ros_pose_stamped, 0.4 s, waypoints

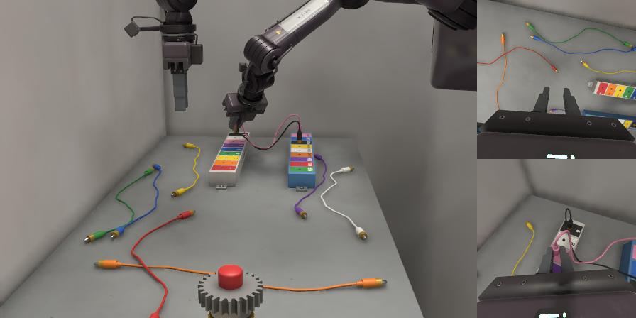R 684 -146 93, 54 -45 -71, -64 -77 -1, 13. L 569 316 239, 0 0 -100, 42 -91 0, 27. Base. Camera -12 1230 437, 43 -86 -28, -90 -44 -1
right_pose: {position: {x: 0.6839, y: -0.1463, z: 0.0933}, orientation: {x: 0.869, y: -0.317, z: 0.358, w: 0.126}}
right_gripper: {position: 0.0128}
left_pose: {position: {x: 0.5686, y: 0.3162, z: 0.2393}, orientation: {x: 0.976, y: 0.216, z: -0.001, w: 0.002}}
left_gripper: {position: 0.0274}
base: {forward: 0.0000, left: 0.0000, turn_left: 0.000}

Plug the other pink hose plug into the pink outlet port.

right_pose: {position: {x: 0.6875, y: -0.1479, z: 0.0809}, orientation: {x: 0.867, y: -0.311, z: 0.366, w: 0.133}}
right_gripper: {position: 0.0000}
left_pose: {position: {x: 0.5682, y: 0.3154, z: 0.2398}, orientation: {x: 0.976, y: 0.216, z: -0.001, w: 0.002}}
base: {forward: 0.0000, left: 0.0002, turn_left: 0.000}
